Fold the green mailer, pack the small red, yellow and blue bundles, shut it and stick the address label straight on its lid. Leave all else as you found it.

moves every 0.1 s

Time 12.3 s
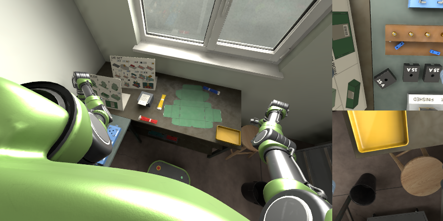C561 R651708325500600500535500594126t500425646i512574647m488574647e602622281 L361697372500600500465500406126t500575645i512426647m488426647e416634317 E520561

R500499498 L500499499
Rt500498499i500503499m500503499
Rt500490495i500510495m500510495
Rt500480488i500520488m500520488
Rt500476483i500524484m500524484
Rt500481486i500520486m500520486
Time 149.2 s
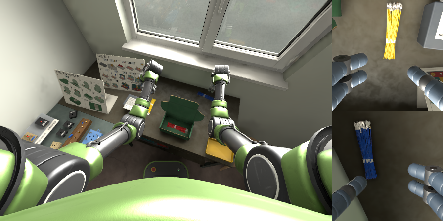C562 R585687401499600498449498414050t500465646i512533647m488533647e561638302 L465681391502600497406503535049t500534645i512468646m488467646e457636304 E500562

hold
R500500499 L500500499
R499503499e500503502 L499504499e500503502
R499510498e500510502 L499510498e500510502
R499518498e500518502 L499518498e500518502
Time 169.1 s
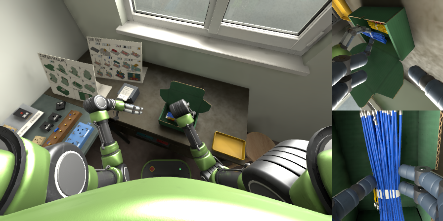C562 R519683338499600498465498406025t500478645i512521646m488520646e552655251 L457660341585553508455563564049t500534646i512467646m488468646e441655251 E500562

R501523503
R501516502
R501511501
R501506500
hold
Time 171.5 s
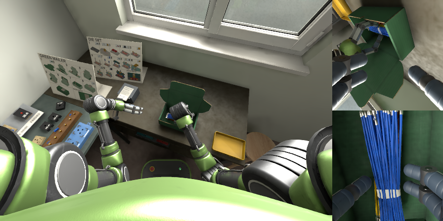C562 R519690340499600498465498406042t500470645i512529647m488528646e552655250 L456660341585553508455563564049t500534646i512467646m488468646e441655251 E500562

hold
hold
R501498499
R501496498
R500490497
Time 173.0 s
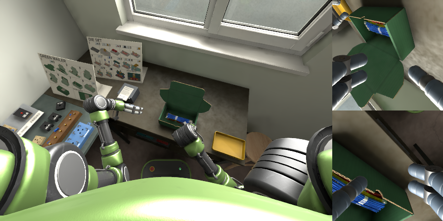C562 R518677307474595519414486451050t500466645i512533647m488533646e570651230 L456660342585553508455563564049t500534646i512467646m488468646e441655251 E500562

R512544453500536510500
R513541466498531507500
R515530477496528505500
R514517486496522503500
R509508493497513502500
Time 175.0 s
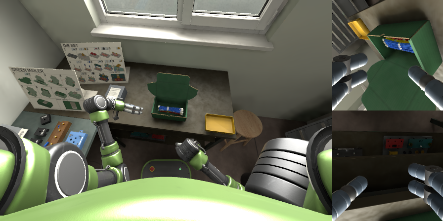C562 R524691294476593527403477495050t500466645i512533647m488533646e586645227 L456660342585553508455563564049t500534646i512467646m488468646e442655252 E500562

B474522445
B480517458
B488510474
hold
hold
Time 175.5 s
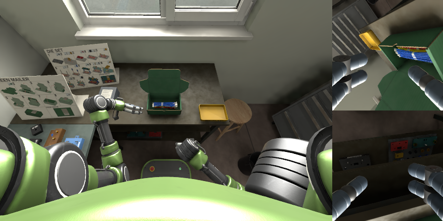C562 R524691295477593527403477495050t500466645i512533647m488533646e585645223 L457660342585552508455563564049t500534646i512467646m488468646e442655252 E500562

hold
hold
hold
hold
hold
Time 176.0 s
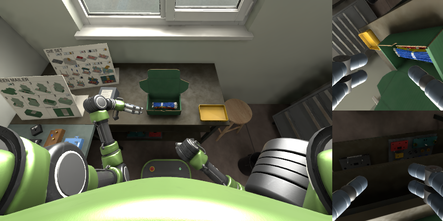C562 R524691294476593527403477495050t500466645i512533647m488533646e585645222 L456660342585553508455563564049t500534646i512467646m488468646e441655252 E500562

hold
hold
R500499500 L500499499
R500495499e500495500 L500495499e500495500
R500488499e500488500 L500488499e500488500
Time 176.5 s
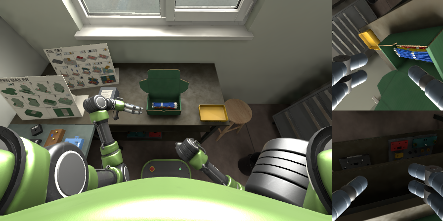C562 R524691294476593527403477495050t500466645i512533647m488533646e584646222 L456660342585553508455563564049t500534646i512467646m488468646e441656251 E500562

R500480499e500480500 L500479499e500480500
R500473499e500476500 L500472499e500476501
R500468499e499475501 L500468499e499474503
R500470499e499475500 L500470500e499474502
R500472500e500475500 L500472500e500474501
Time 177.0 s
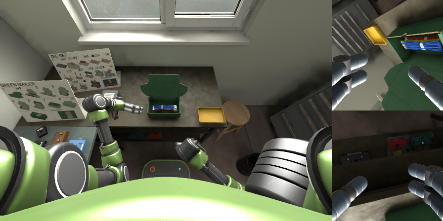C562 R524690294476593527403477495050t500466645i512533647m488533646e584646222 L456659342585553508455563564049t500534646i512467646m488468646e441656252 E500562

R500474500e500474500 L500474499e500474500
R500473499e500474500 L500473499e500474500
R500474499e500474500 L500474499e500474500
R500474499e500474500 L500474499e500474500
R500475499e500474500 L500474499e500474500
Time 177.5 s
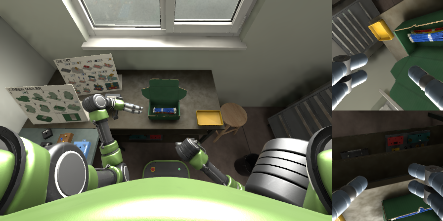C562 R524690294476593527403477495050t500466645i512533647m488533646e584646222 L456659342585553508455563564049t500534646i512467646m488468646e441656252 E500562

R500475499e500474500 L500474499e500474500
R500476499e500474500 L500475499e500474499
R500479499e501474499 L500479499e501474497
R500486499e501480499 L500486499e501480497
hold
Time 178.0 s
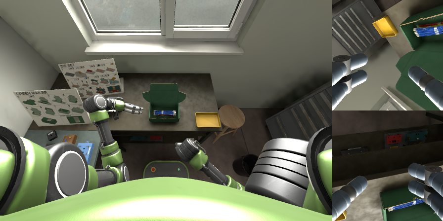C562 R524691294476593527403477495050t500466645i512533647m488533646e584646222 L456660342585553508455563564049t500534646i512467646m488468646e441656252 E500562

hold
hold
hold
R501506526500500501500t500505500i500495500m500496500 L510503517490487491500t500495500i500504501m500504501
R502514553501499501500 L521506535479474482500
R502518574t500505500i500495500m500496500 L529509549471464476500t500495500i500505500m500505500
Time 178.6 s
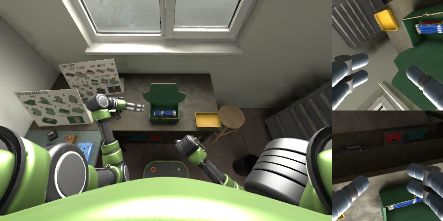C562 R524694302475593527403476495044t500469645i512530647m488530646e577647222 L459661347588546514454573551044t500531646i512470647m488470647e440655254 E500562

R501519580t500504500i500496500m500496500 L532509554468461476500t500495500i500505500m500505500
R501518581500500500500t500504499i500497499m500498500 L533509555466459479500t500496499i500503499m500503499
R501518581500501500500t500501500i500498500m500498500 L534508555465458481500t500497500i500503500m500503500
R501518580t500504499i500496499m500498500 L534506554465457484500t500495499i500503499m500503499
R501518580501501499500t500499500i500499500m500499500 L534506553465457487500t500500501i500500501m500500501
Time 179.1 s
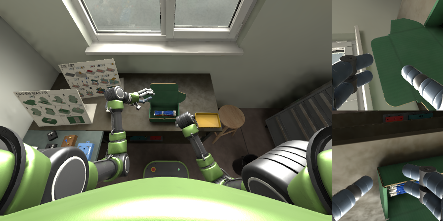C562 R524702336475593526403475495036t500474645i512526646m488527646e556655241 L474665371581534547471594483033t500525645i512475646m488475646e441654265 E500562

R501518579 L533505550466459490500t500501500i500500501m500500501
R501517575t500498501 L529504545470463493500i500500501m500499500
R501511553 L519502529479475496500i500501500
R500505527i500501500 L509500514490487498500
hold
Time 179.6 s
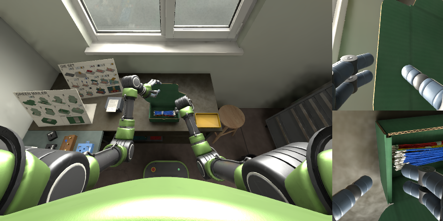C562 R525709362476593527403476495036t500472646i512525646m488526646e547654263 L484667387559549564498581441034t500526645i512475647m488475646e444650279 E500562

hold
hold
L500500499500500500500
R500502500 L501502502499500500500
R498505500500499500500 L503503505498499500500
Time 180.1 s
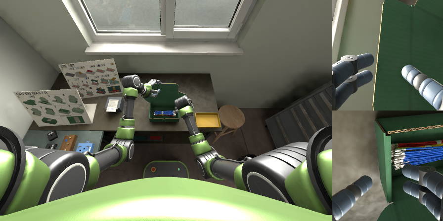C562 R525709363476593527403476495036t500472646i512526646m488526646e547654264 L484667388558549565499580440034t500526645i512475647m488475646e444650280 E500562

R497508499 L505504507497499500500
R496511499 L506505508496499500500
R497514499 L508506509496500500500
R497517499 L509507510495500500500
R498519499 L510508511495500500500
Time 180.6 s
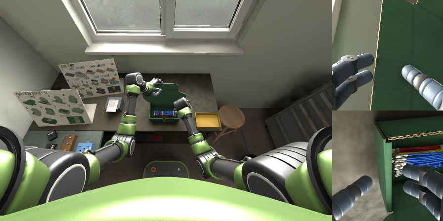C562 R523713363476593527403476494036t500472646i512526646m488526646e547654265 L487670392558552563500577436034t500526645i512475647m488474646e446648285 E500562

R498519499 L510508511495500500500
R498516499 L509506509
R499509499 L505504504498500500500
L502501501
hold
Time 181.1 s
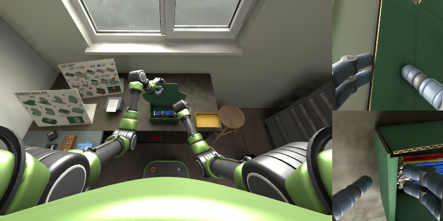C562 R523720363476593527403476494036t500472646i512526646m488526646e547654265 L490673395558556560500573432034t500526645i512475647m488474646e447646290 E500562

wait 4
R501500499
hold
hold
R500499499t500505500i500496501m500496501 Lt500495500i500506499m500504500
hold
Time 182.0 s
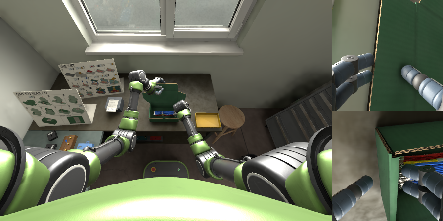C562 R523720363476593527403476494033t500475646i512525647m488525647e547654265 L490673396558556560500573432031t500525645i512477647m488476646e447646290 E500562

Rt500505500i500495500m500496500 Li500506500m500504500
Rt500505500i500494500m500494500 Lt500495500i500499500m500504500
Rt500505500i500494500m500494500 Lt500499500m500504500
Rt500505500i500494500m500495500 Li500500499m500504500
Rt500505500i500494500m500494500 Lm500504500
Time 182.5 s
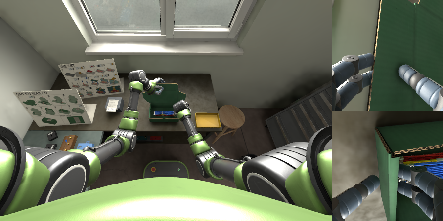C562 R523720363476593527403476494018t500482646i512516647m488517647e547654265 L490673396558556560500573432026t500522646i512477647m488482646e447646290 E500562

Rt500505500i500494500m500494500 Lt500501500m500504501
Rt500505500i500494500m500494500 Lm500504500
Rt500505500i500494500m500494500 Lm500505500
Rt500505500i500499500m500494500 Lm500506500
Rt500505498i500495498m500496498 Lm500505500
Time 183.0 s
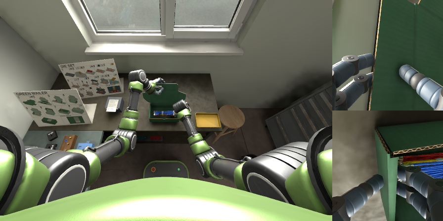C562 R523720363476593527403476494007t500487646i512512648m488512648e547654265 L490673396558556560500573432023t500523646i512477647m488488647e447646290 E500562

Rt500514493i500487494m500489495 Lm500505500
Rt500522487i500480490m500482490 Lm500506500
Rt500524485i500478489m500479489
Rt500523487 Lt500495498i500504499m500503498
Lt500487496i500509498m500507496
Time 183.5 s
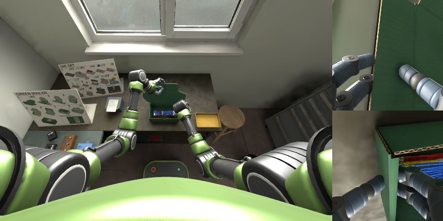C562 R523720363476593527403476494004t500490644i512511647m488511646e547654265 L490673395558556560500573432020t500523646i512477647m488493647e447646290 E500562

Rm500480490 Lt500481492i500514495m500512493
Lt500481492i500516494m500512493
Lt500484493i500517494m500514493
Lt500484493i500518493m500515492
Lt500483492i500516494m500514493
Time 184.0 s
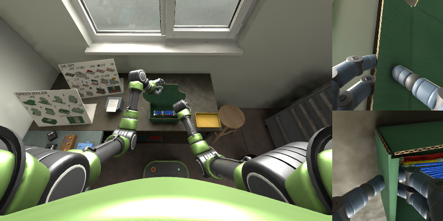C562 R523720363476593527403476494004t500490644i512511647m488511646e547654265 L490673395558556559500573431007t500514642i512483645m488497644e447646290 E500562

Lt500481491i500516494m500515492
hold
L500499496502501500500
L500497491504502498500
L499497486506503497500
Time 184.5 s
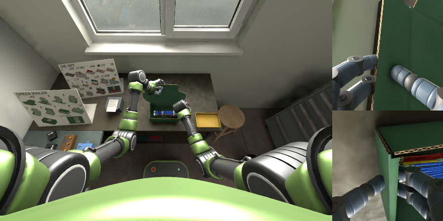C562 R523720363476593527403476494004t500490644i512511647m488511646e547654265 L490672394559555559500574432005t500513642i512483645m488498644e447646289 E500562

L499497484507504496500
L499499482507505496500
L499500482507506495500
L499502481508506495500
L499505479511507495500t500485494i500516494m500516492
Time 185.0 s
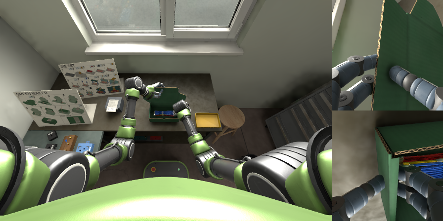C562 R523720363476593527403476494004t500490644i512511647m488511646e547654265 L490672387567545559500580440003t500511641i512484645m488498644e445650281 E500562

L499510477516508495500
L498516475523510494500
L498522479529511494500i500519492m500519490
L498527488533512495500
L499531497536510497500t500491496m500521488
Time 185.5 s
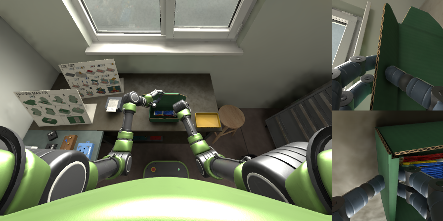C562 R523720363476593527403476494004t500490644i512511647m488511646e547654266 L490677380579515559500597474000t500505640i512487645m488496646e442654266 E500562

L499534502538506499500i500516493m500522487
L500535503539502500500i500513494m500524486
L501535503540500500500i500509496
L501533502538499501500
L500529502533499501500t500489495i500505498m500527485
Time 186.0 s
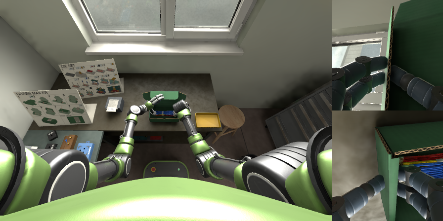C562 R523720363476593527403477494004t500490644i512511647m488510646e547654266 L490687382582482555502596527000t500507641i512492643m488493646e442654264 E500562

L500523501524498502500
L500516500i500503499m500529483
Li500502499m500530481
Lm500531481
L501504495494501500500t500488493i500501499m500532480
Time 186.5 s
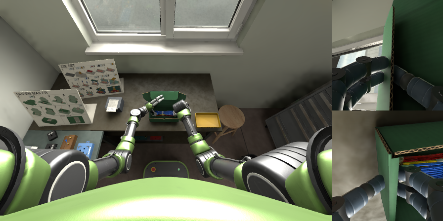C562 R523720363476593527403476494004t500490644i512511647m488511646e547654266 L489691383581471552500588548000t500508642i512493643m488491647e442654268 E500562

L501499494486501500500
L502493492479501500500i500501500
L502489491473501501500
Rt500522488i500478489m500479489 L501486489470500501500t500489494i500501500
L501485488468500501500
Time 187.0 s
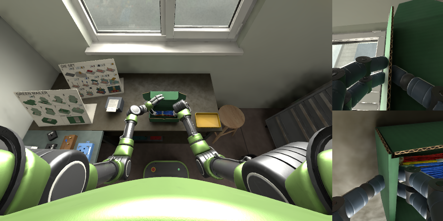C562 R523720363476593527403476494004t500490644i512511647m488510646e547654266 L490687380581489557500598518000t500508641i512492643m488493646e442655261 E500562

L501484487468500500500
L501483487468500500500
L500487489473500500500
L500492493
hold
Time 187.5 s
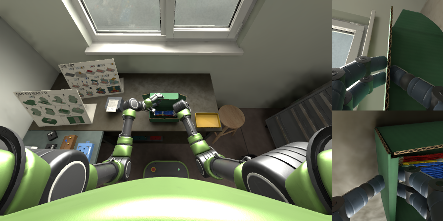C562 R523720363476593527403476494004t500490644i512510647m488510646e547654265 L489681376581510558500599483000t500508641i512492643m488494646e442655260 E500562

hold
hold
Li500501500m500530480
hold
hold
R500498499
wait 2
L500499499500500500500
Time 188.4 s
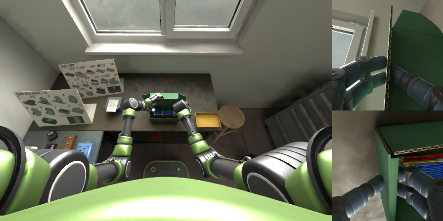C562 R523720363476593527403476494004t500490644i512510647m488510646e547654265 L489681376581510558500598482000t500508641i512492643m488494646e442655260 E500562

Li500500501m500531479
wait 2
Li500502499
Rt500515493i500484493m500485493 Lt500493497m500522487
Rt500505498i500495498m500495498 Lt500498499i500501500m500507497
Rt500499500i500501500m500501500 Lt500501500i500499500m500499500
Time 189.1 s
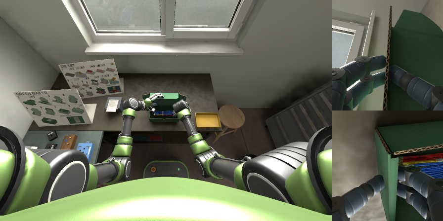C562 R523720363476593527403476494005t500489645i512510647m488511646e547654265 L489680376581510558500599483000t500508641i512491644m488494646e442655260 E500562

Rt500498500i500502500m500502500 Lt500502500i500497500m500498500
Rt500497500i500503500m500503500 Lt500503500i500496500m500497499
Rt500497500i500505500m500505500 Lt500505500i500495500m500496499
Rt500487500i500513500m500512500 Lt500513502i500489501m500483499
Rt500489501i500511500 Lt500512504i500489502m500480500
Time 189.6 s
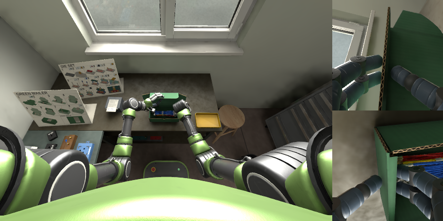C562 R523720363476593527403476494017t500483645i512517647m488517647e547654265 L489681376581510558500598482012t500515642i512484645m488486646e442655260 E500562

Lt500510503m500486500
Rt500497500 Lt500506502i500495501m500495501
Lm500501501
hold
L500500499
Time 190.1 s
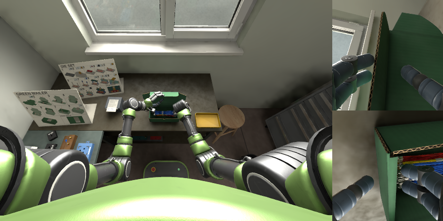C562 R523720363476593527403476494033t500474645i512525647m488525647e547654265 L489681376581510558500598482033t500525645i512475647m488474647e442655260 E500562

L498500497
R500497499 L495501494
R501489499 L487499488502500500500
R503480499 L480497484503500500500
R504473499 L474495482503499499500
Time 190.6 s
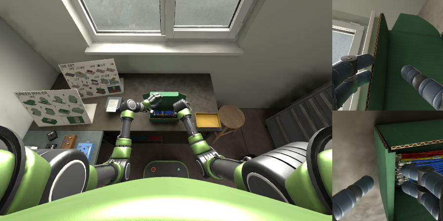C562 R523717363476593527403476494033t500474645i512525647m488525647e547654265 L486681373581509558500599484033t500525645i512475647m488474647e442655257 E500562

R505471499499503502500 L472493483498496497500
R508474504495516511500 L468489489485489491500
R511478508491529521500 L465485496471483486500
R512481510489539529500 L462486502460478481500
R512483509488544533500 L462490506456476479500
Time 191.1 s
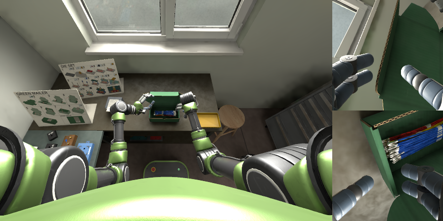C562 R526707365465589528412458523033t500474645i512525647m488525647e548653269 L471676370572516568519590460033t500525645i512475647m488474647e441655254 E500562

R512483508488545534500 L463498508454476479500
R512483508488546534500 L464504511453477479500
R512483509487546534500 L465511515453477479500
R512482511486546534500 L467515518453478480500
R513481512484546534500 L469517519455480482500
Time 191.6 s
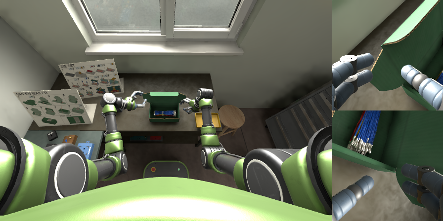C562 R531699370448573545476437574033t500474645i512525647m488525647e553653272 L455679375556545569560535428033t500525645i512475647m488474647e437654266 E500562

R514479511481546535500 L473515518461483484500
R514477510478545536500 L482510511474489490500
R513474509476544537500 L491504504487494495500
R513471511473543537500
R512471513473538535500
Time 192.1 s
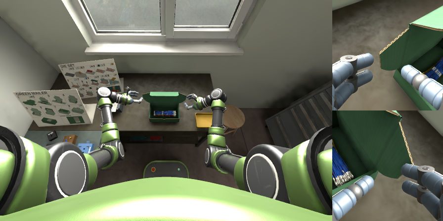C562 R537689375448562559557474578033t500474645i512525647m488525647e557653271 L448684380554561558574499433033t500525645i512475647m488474647e433651277 E500562

R508479510480525525500 L501499499
hold
hold
R500499499500501501500
hold
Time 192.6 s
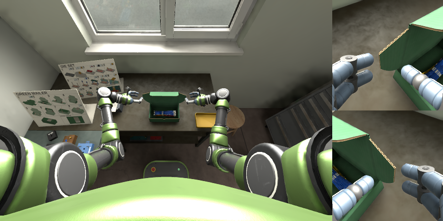C562 R539684378448561560576501565033t500474645i512525647m488525647e558652272 L448684380554561558574499433033t500525645i512475647m488474647e432651277 E500562

hold
hold
hold
R500501500
hold
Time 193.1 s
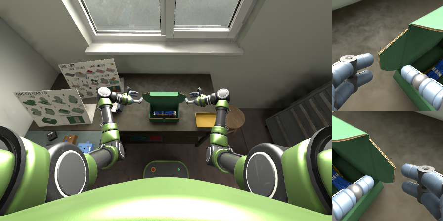C562 R539684378448561560576501565033t500474645i512525647m488525647e558652272 L448684380554561558574499433033t500525645i512475647m488474647e432651277 E500562

hold
hold
R497502503497501500500 L503502504497501500500
R494505506495502500500 L506505510495503500500
R491507510494502500500 L508508514494504500500
R490509511495501500500 L509509515495504500500
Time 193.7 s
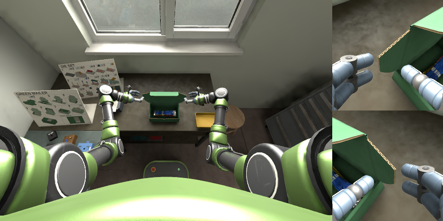C562 R537686380449564558577504563033t500474645i512525647m488525647e558652275 L450686383555564554572496431033t500525645i512475647m488474647e432649282 E500562

R490509511497499500500 L509510512497504500500
R491511509498498500500 L510510510499504500500
R491510509500497500500 L510511509500504500500
R492511508500496500500 L510511508500503500500
R494507506
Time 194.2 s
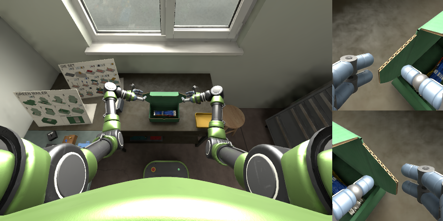C562 R533691385447565555575506565033t500474645i512525647m488525647e559650281 L454691388558565549568494427033t500525645i512475647m488474647e431646290 E500562

L504503502500501500500
hold
R500499499 L500499499
hold
hold
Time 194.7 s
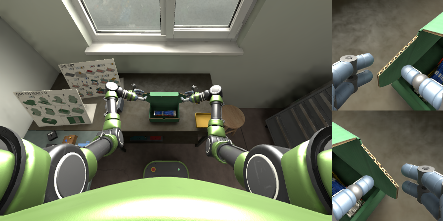C562 R532692385447565554575506566033t500474645i512525647m488525647e559649282 L455692388559565548568494427033t500525645i512475647m488474647e431645291 E500562

Rt500504500i500494500m500495500 Lt500496500i500505500m500506499
hold
Rt500504500i500494500m500495500 Lt500496500i500505500m500506500
Rt500504500i500494500m500495500 Lt500496500i500505500m500505500
Rt500504500i500494500m500495500 Lt500496500i500505500m500504500
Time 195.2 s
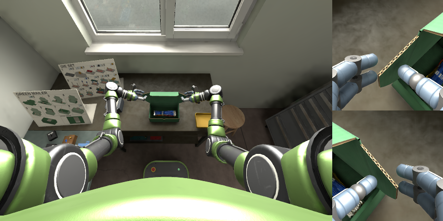C562 R532692385447565554575506566023t500479645i512518647m488519647e559649282 L455692388559565548568494427023t500521645i512480647m488481647e431645291 E500562

Rt500504500i500494500m500495500 Lt500496500i500505500m500505500
Rt500504501i500494500m500495500 Lt500496500i500505500m500505500
Rt500504501i500494500m500495500 Lt500496500i500505500m500505500
Rt500505500i500494500m500495500 Lt500496500i500505500m500505500
Rt500506500i500494500m500494500 Lt500496500i500505500m500501500
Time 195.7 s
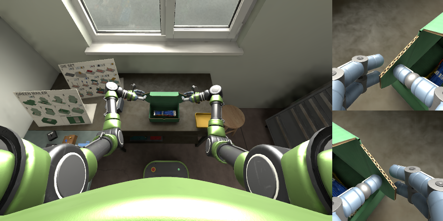C562 R532692385447565554575506566009t500485646i512510647m488513647e559649282 L455692388559565548568494427011t500515645i512487647m488486647e431645291 E500562

Rt500506500i500494500m500497500 Lt500501500i500505500
Rt500503499i500498499m500497499 Li500505500
Rt500506497i500497498m500494497 Li500505500
Rt500509495i500495496m500491495 Lt500497499i500501499m500503499
Lt500493498i500503498m500506498
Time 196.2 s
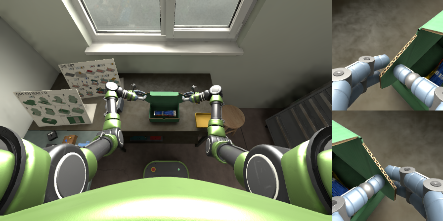C562 R532692385447565554574506566002t500488645i512504646m488511647e559649282 L455692388559565548568494427008t500516645i512494647m488486647e431645291 E500562

Rt500510496i500495498m500491497 Lt500490497i500504497m500509497
Lt500494498i500502499m500506498
Lm500506498
Rt500509497 Lt500495498i500503499m500507497
Lt500494497
